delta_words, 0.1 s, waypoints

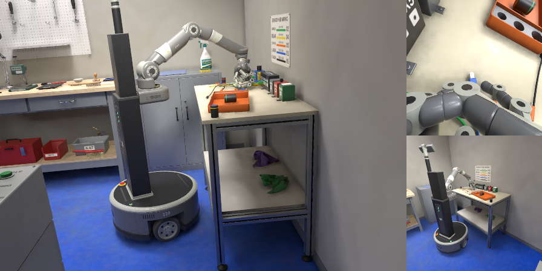R 238 385 2258, -6 75 -66, -95 -25 -20, 16, tips 0 -17 167, 30 -53 61, 0 22 178, -30 -54 60. Base. Camera 1274, -2 30 95, 100 8 0

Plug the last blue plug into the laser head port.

R right 1 down 9 near 1 cw 1 open 1t500500500i500501500m500499500r500500498 B500500499
